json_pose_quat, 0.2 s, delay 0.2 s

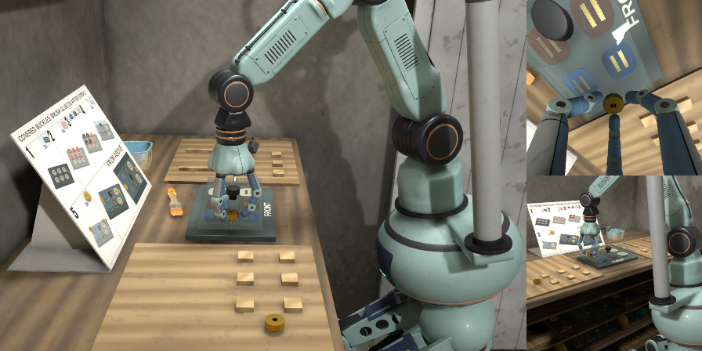R 396 137 65, -1 1 -100, -50 86 2, 38, tips 0 -27 146, 23 13 147, -23 14 147. Base. Camera 361 1170 539, -3 -93 -36, -100 2 3
{"arm": {"position": [0.396, 0.137, 0.065], "rotation": [0.005, 0.260, -0.966, -0.008], "gripper": 0.038, "thumb": [0.000, -0.027, 0.146], "index": [0.023, 0.013, 0.147], "middle": [-0.023, 0.014, 0.147]}, "base": [0.000, 0.000, 0.000]}

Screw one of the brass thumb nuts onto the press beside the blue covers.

{"arm": {"position": [0.396, 0.136, 0.065], "rotation": [0.001, 0.660, -0.751, -0.007], "middle": [-0.024, 0.014, 0.147]}}
